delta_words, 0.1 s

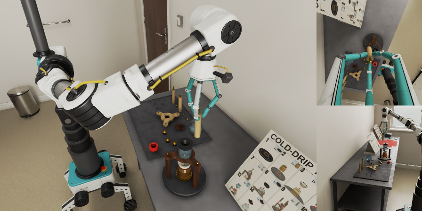R 119 394 500, 0 100 0, -100 0 -9, 16, tips 0 -11 199, 13 8 199, -14 8 199. Base. Camera 1497, -3 57 82, 100 5 0

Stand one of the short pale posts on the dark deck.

R left 4 down 11 near 50 tipaway 0 close 15t500513496i477489490m524489490
